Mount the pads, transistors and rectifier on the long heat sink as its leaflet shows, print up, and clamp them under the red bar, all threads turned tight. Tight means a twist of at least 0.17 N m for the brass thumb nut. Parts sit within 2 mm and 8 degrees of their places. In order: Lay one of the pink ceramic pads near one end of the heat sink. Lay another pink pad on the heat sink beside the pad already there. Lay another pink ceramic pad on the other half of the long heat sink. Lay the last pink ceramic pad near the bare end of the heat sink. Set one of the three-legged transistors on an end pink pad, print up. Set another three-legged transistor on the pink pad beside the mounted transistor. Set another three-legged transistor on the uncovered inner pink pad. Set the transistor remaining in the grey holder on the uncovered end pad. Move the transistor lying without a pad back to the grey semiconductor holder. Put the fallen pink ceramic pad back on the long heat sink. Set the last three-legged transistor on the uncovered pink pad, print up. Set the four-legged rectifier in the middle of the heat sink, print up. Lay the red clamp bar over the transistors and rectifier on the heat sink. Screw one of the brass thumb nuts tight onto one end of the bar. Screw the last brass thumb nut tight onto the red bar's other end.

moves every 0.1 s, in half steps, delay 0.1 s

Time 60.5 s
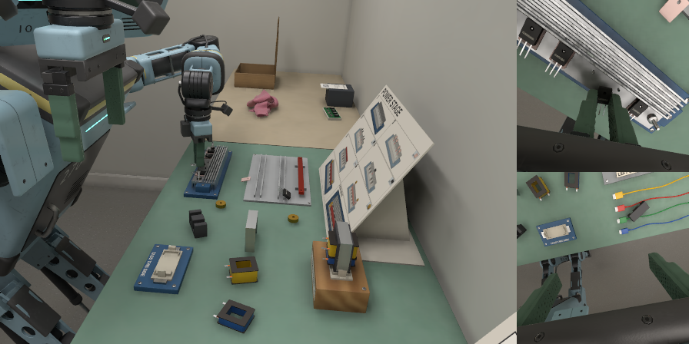C525 R449544370499600500494500400110e383516341 L458616511500600500535500406015e453555588

L565480513500520500500e496492501
L586496517501526502500e502500499
L596504520500528500500e507510495
L598508519500528500500e512512491
L598508519500530500500e516510485
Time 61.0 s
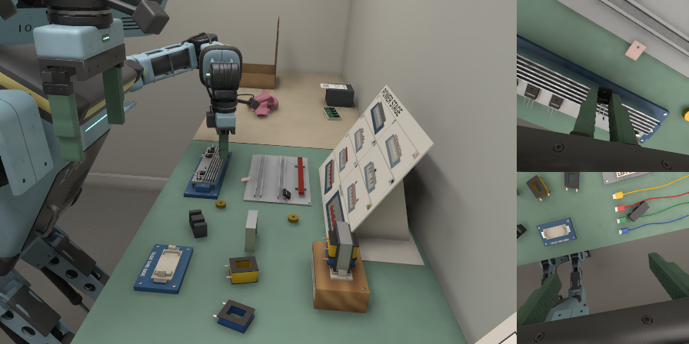C525 R449544370499600500494500400110e383516341 L476612515499600499516500401015e453555588

L594508519500528500500e520508479
L573522516502522499500
L551536510501516497500
L526540505
L507528502
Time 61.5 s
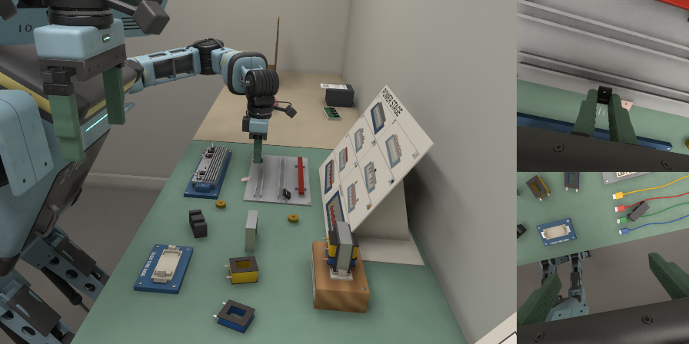C525 R449544370499600500494500400110e383516341 L498617519499600500494500400015e457558584

L500514500
L499504498500500500500
hold
L500500500
hold
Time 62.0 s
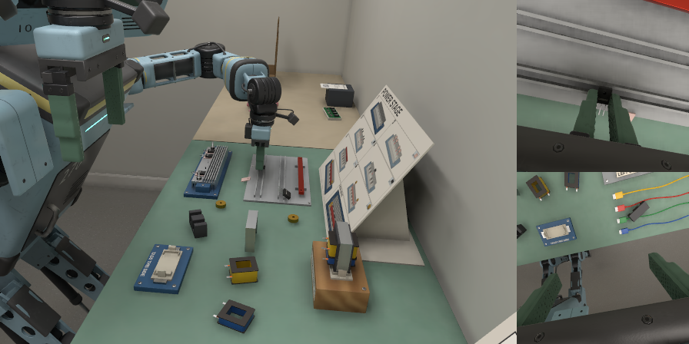C525 R449544370499600500494500400110e383516341 L499621519499600500493500400015e457560583

L500504500499500498500
L502508499
L502510499
L500508500
L500506500
L500504500499500498507
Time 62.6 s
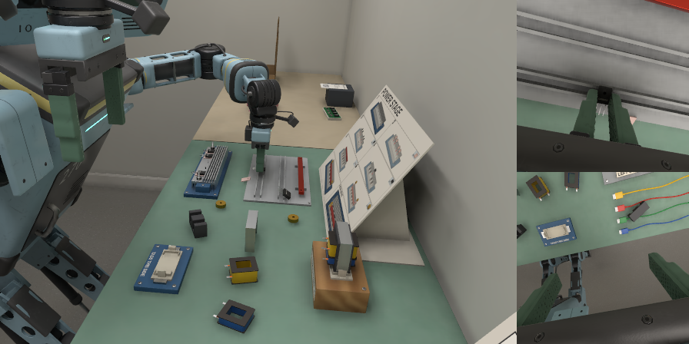C525 R449544370499600500494500400110e383516341 L499623519500600500493500400015e457561584

hold
L500498500
L500488500
L497478497502500499510
L479474480506500493500
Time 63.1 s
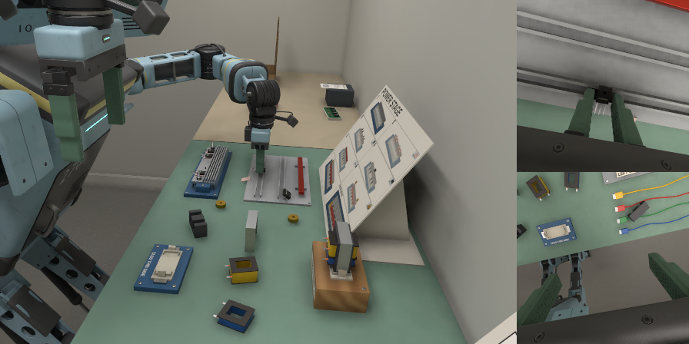C525 R449544370499600500494500400110e383516341 L499623519501600499493499400022e457561584

L461476462511498489500
L450486451514498486500e519476471
L450496449513498484500e522476463
L468510468508498488500
L489520487
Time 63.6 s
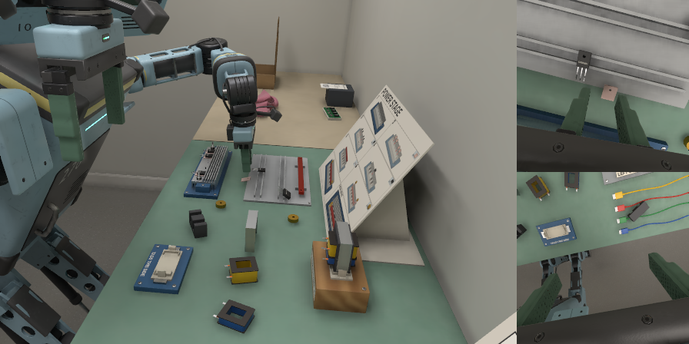C525 R449544370499600500494500400110e383516341 L489618509511599509495509401032e461556578

L499516498
L500506500500500500500
hold
hold
L501502502497502497497
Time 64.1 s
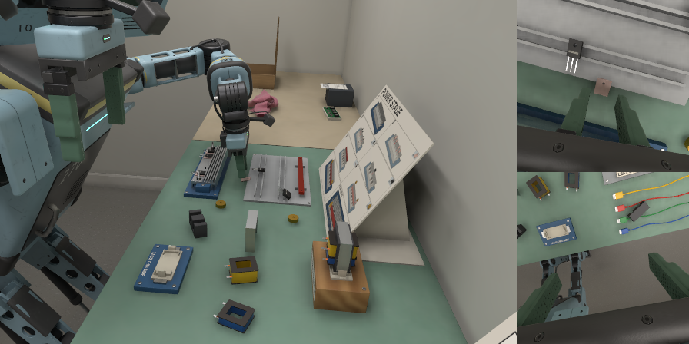C525 R449544370499600500494500400110e383516341 L488621508514599510496511401032e462556576

L503506503492502490496
L509514505485504484500
L511520506483504483497
L509522505489502487500
L506520500
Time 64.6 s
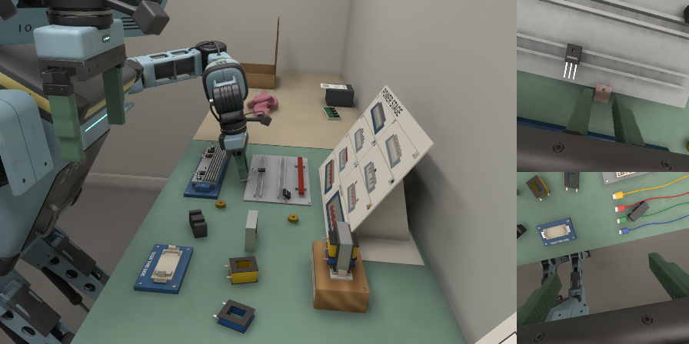C525 R449544370499600500494500400110e383516341 L489623509523597500494502400025e458560583

L504514499
L502506499
L502504499
hold
L502504499500500500497
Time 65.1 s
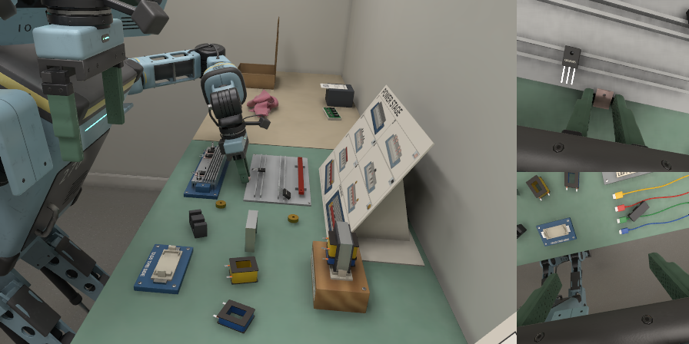C525 R449544370499600500494500400110e383516341 L490626509526597498493500400025e458561584

hold
L501504502501500502497
hold
L503504501500500500497
hold
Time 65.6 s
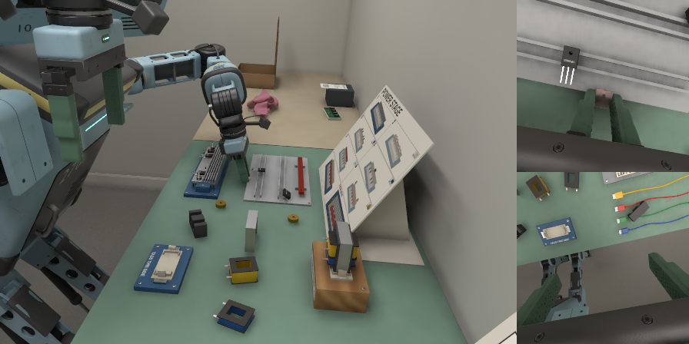C525 R449544370499600500494500400110e383516341 L490626508525597498493500400020e458561584

L503496501
L501484502501500502496
L485466500500500504509
L457452500502500510500
Re500502500 L426450499503500518500e491468504
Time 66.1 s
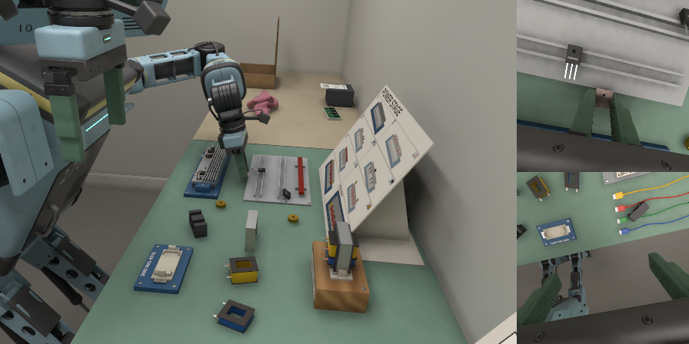C525 R449544370499600500494500400110e383516341 L488621508523597498493499400019e457560584

L402458498501500525500e490468506
L396472498500500528500
L402484498502500527500
L428502498502500521500
L466520501
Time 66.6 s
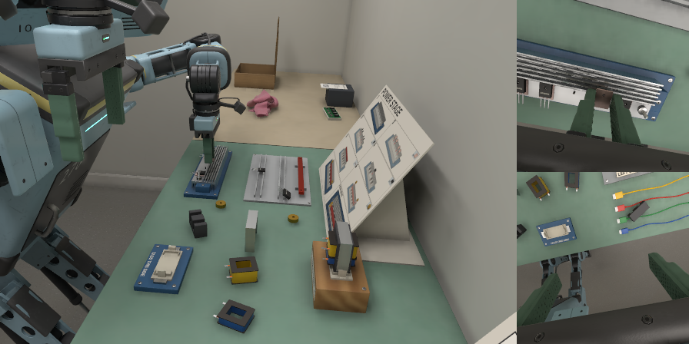C525 R449544370499600500494500400110e383516341 L463613508502600500493500400020e455554585

L492524501
L500514500
hold
hold
hold
L501502502
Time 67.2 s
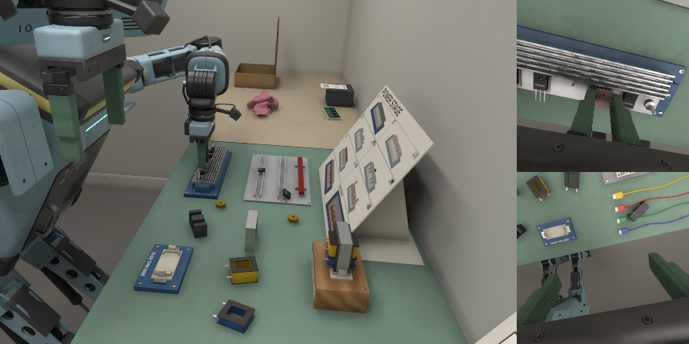C525 R449544370499600500494500400110e383516341 L460616508499600500493500400020e455556585

L501506502
L501508502
L501510502
L500510500
L500508500
